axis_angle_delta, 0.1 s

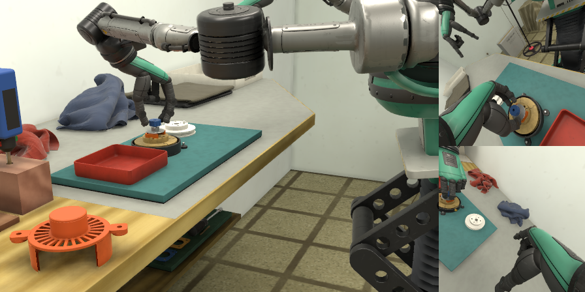R 429 -279 207, 0 0 -100, 100 0 0, 72, tips 15 -12 123, 16 105 124, 6 44 74, -10 40 67, -22 39 60. L 560 22 89, 1 0 -100, 56 83 0, 32, tips 15 -23 124, 24 -70 125, 6 -70 125, -10 -40 66, -21 -39 59. Base. Camera 170 1009 339, 24 -93 -28, -97 -24 -2

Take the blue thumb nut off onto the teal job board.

right position: 0.0 0.0 0.0; gripper: 7.2; thumb: 0.0 0.0 0.0; index: 0.0 0.0 0.0; middle: 0.0 0.0 0.0; ring: 0.0 0.1 0.1; little: 0.1 0.0 0.1
left position: 0.0 0.0 -0.1; rotation: 0.89 -0.19 0.42 0.3; gripper: 2.8; thumb: 0.0 -0.3 0.0; index: 0.0 0.4 0.0; middle: 0.0 0.4 0.0; ring: 0.0 0.0 -0.1; little: 0.0 0.0 0.0
base: 0.0 0.0 0.0
